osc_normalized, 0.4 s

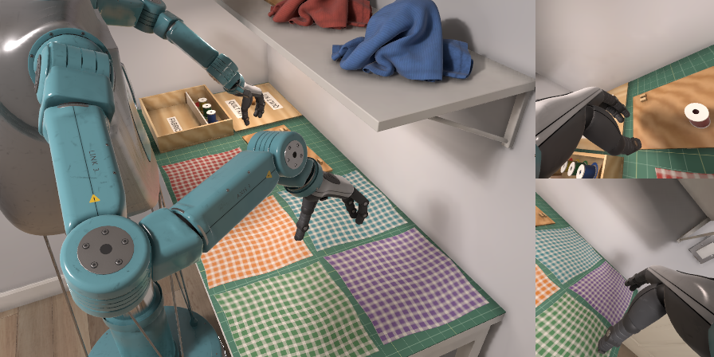R 383 -403 1030, 0 0 -100, 100 0 0, 96, tips 15 -12 123, 21 106 124, 4 106 125. L 504 263 897, 0 1 -100, -86 -51 0, 44, tips 15 -18 125, 21 -76 125, 4 -76 126. Base. Camera 53 -920 1587, 31 74 -59, 91 -41 -4

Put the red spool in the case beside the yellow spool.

[0.000, 0.000, 0.000, 0.000, 0.000, 0.000, -1.00, 0.000, 0.000, 0.000, 0.000, 0.000, 0.000, 0.000, 0.000, 0.000, 0.110, -0.398, -0.005, -0.013, -0.009, -0.247, 0.09, 0.000, 0.000, 0.000, 0.000, 0.000, 0.000, 0.000, 0.000, 0.000, 0.000, 0.000, 0.000]
